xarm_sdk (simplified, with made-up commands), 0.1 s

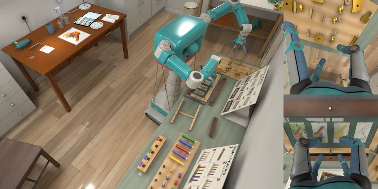R 344 -20 79, 0 -1 -100, 58 81 -1, 59, tips 0 -37 123, 36 0 123, 0 36 123, -37 0 123. L 359 391 160, 0 0 -100, -29 -96 0, 45, tips 0 29 123, 96 0 109, 0 -29 123, -96 0 108. Base. Camera 738 -1179 1246, -46 44 -77, 73 69 -4
right.set_servo_cartesian([343.6, -19.9, 78.9, -179.7, 0.3, 144.2])
right.set_gripper_position(400)
right.move_thumb(0.0, -36.7, 122.6)
right.move_index(35.9, 0.0, 123.1)
right.move_middle(0.0, 36.1, 123.1)
right.move_ring(-36.5, 0.0, 122.8)
left.set_servo_cartesian([359.3, 391.3, 160.2, 179.9, 0.1, -16.9])
left.set_gripper_position(302)
left.move_thumb(0.0, 29.0, 122.7)
left.move_index(95.6, 0.0, 109.1)
left.move_middle(0.0, -29.2, 122.7)
left.move_ring(-96.1, 0.0, 108.4)
base.move(0.0, 0.0, 0.0)

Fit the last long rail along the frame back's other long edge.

right.set_servo_cartesian([395.5, -10.8, 79.6, -179.9, 0.4, 144.3])
right.set_gripper_position(403)
right.move_thumb(0.0, -36.8, 122.6)
right.move_index(36.6, 0.0, 123.8)
right.move_middle(0.0, 35.8, 123.1)
right.move_ring(-36.8, 0.0, 122.8)
left.set_gripper_position(305)
left.move_thumb(0.0, 29.2, 122.8)
left.move_index(96.6, 0.0, 108.6)
left.move_middle(0.0, -28.7, 122.7)
left.move_ring(-96.0, 0.0, 108.6)
